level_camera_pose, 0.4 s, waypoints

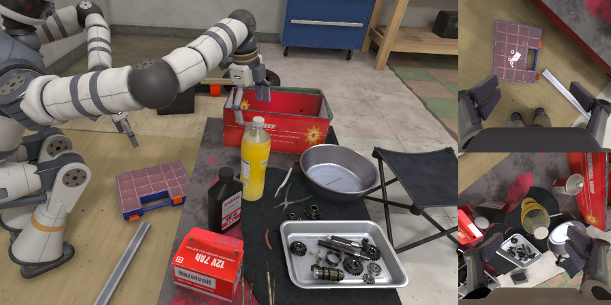R 77 408 733, 19 98 5, 58 -15 80, 109. L -322 598 849, 22 98 3, 53 -9 -84, 120. Camera 955, 2 61 79, 100 -3 0
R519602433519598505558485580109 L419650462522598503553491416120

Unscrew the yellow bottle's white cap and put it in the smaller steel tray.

R525606435509600500529497596059 L443642459560580499522482404120
